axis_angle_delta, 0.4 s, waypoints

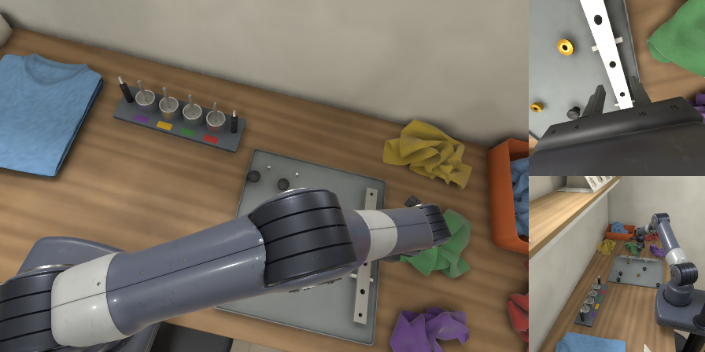R 363 -521 64, 1 0 -100, 7 -100 0, 46. Base. Camera 140 -228 812, 39 1 -92, 28 -95 11

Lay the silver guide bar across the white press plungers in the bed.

position: -0.2 0.0 -3.5
base: 0.0 0.0 0.0
